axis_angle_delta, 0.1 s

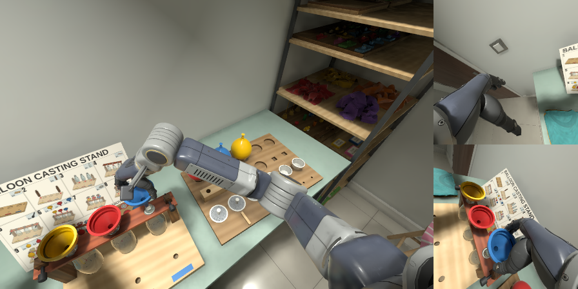R 433 171 1072, 0 0 -100, 43 90 0, 79, tips 15 1 124, 24 96 126, 6 96 125, -10 42 56, -22 41 51. L 162 684 1244, 0 -1 -100, -60 -80 0, 96, tips 15 12 123, 21 -106 124, 4 -106 125, -13 -107 122, -28 -104 102. Base. Camera 115 -8 1547, 71 -10 -70, -13 -99 0

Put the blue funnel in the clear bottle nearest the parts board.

right position: -0.1 -0.2 -0.5; rotation: 0.87 -0.49 0.00 0.9; gripper: 6.4; thumb: 0.1 1.7 0.0; index: 0.0 -0.8 0.1; middle: 0.0 -0.7 0.0; ring: 0.0 0.0 0.0; little: 0.1 -0.1 0.1
left position: 0.0 0.0 0.0
base: 0.0 0.0 0.0
